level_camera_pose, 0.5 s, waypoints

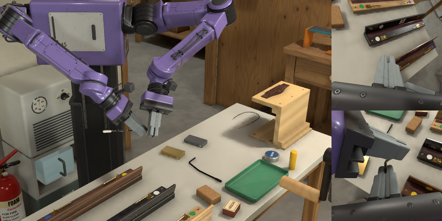R -78 711 1281, 69 72 -10, -14 -1 -99, 3. L -42 701 1248, -12 70 -71, -94 -31 -15, 3. Camera 857, 0 45 89, 100 1 0
R480678570569572490486499401003 L489675562488570429406469485003

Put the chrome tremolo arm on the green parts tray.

R480677570570571490486499401015 L489675562489570429406469484000
